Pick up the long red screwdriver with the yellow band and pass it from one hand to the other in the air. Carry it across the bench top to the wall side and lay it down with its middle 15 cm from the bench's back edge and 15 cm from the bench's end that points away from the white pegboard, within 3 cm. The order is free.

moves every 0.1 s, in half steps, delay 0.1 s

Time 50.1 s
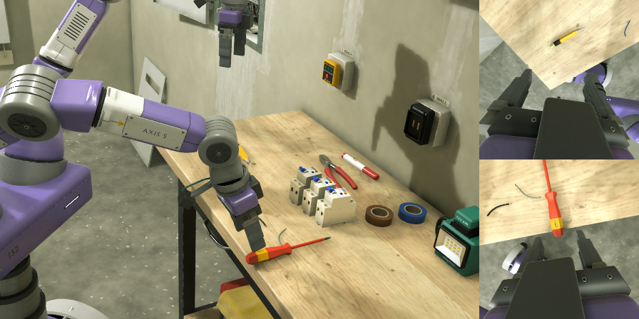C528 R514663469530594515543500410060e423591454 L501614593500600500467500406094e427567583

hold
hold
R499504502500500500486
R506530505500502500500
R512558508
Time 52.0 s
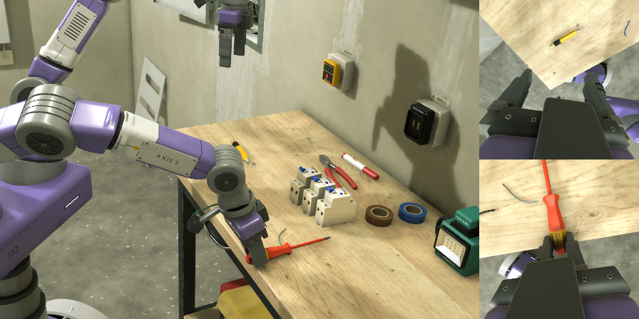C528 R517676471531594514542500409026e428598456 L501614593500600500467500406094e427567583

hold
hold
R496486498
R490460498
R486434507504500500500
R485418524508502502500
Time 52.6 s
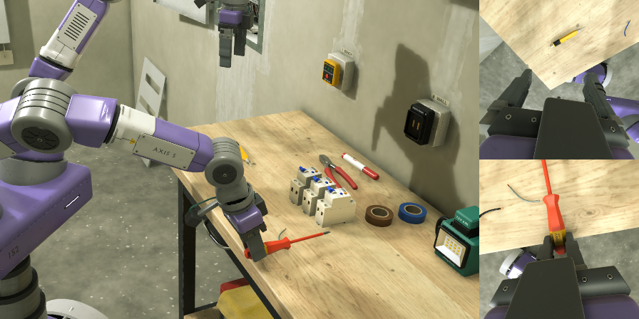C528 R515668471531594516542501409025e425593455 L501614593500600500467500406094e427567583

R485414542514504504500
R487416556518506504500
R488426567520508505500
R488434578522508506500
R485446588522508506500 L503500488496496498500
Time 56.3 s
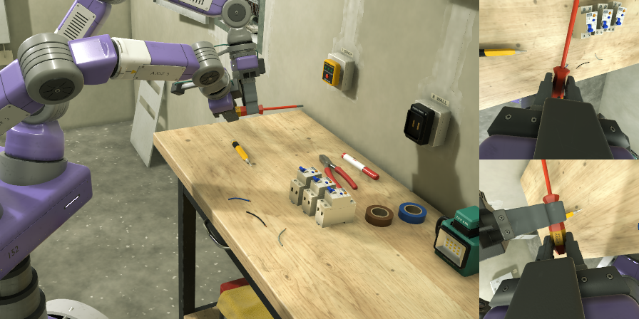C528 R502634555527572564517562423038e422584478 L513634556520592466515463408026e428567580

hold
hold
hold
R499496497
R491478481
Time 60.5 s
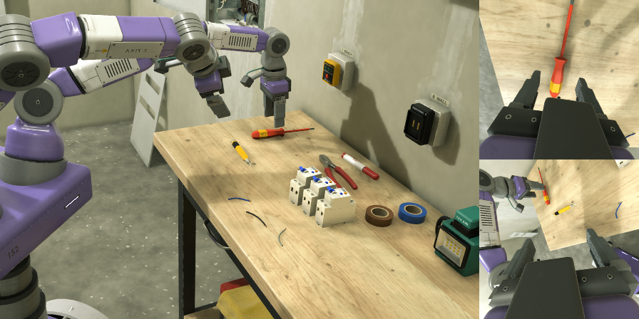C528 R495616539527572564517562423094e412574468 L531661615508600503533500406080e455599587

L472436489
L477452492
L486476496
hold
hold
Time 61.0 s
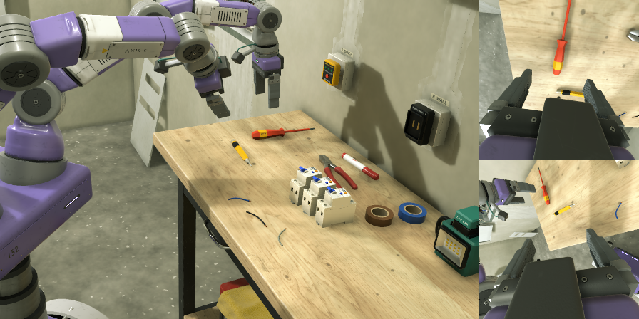C528 R495616539527572564517562423094e412574467 L526648612508600503533500406094e450590586

hold
hold
hold
hold
hold
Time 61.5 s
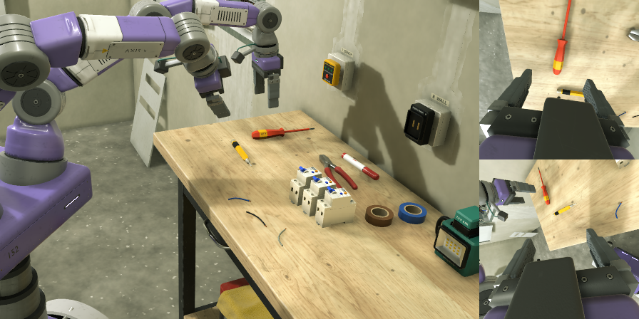C528 R495616539527572564517562423094e412574468 L526649612508600503533500406094e450590586

hold
hold
hold
hold
hold
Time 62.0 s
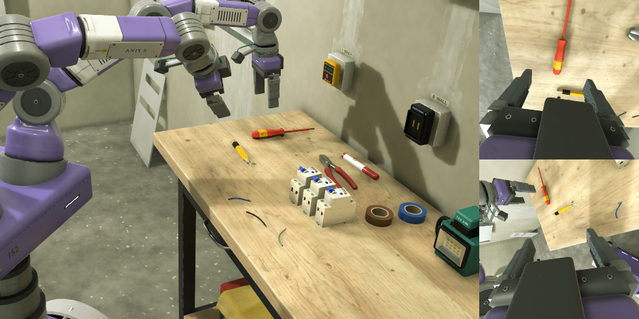C528 R495616539527572564517562423094e412574468 L526649612508600503533500406094e450590586

done
